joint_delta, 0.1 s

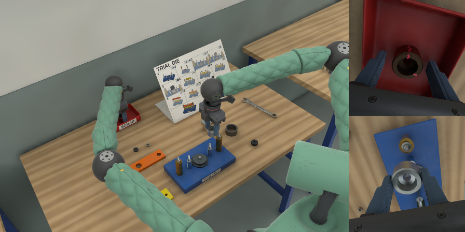R joints 118 31 -102 116 112 -83 -19, 625 -3 183, 0 -1 -100, -99 -17 0, 44. L joints 93 26 -95 49 -86 89 -57, 1058 281 28, 0 0 -100, -98 -17 0, 64. Torso joints 497. Base. Camera -199 480 1147, 68 -27 -68, -42 -91 -7

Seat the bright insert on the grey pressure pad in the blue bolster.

R501455508490507512532490 L500500500501500500500500 B500500500
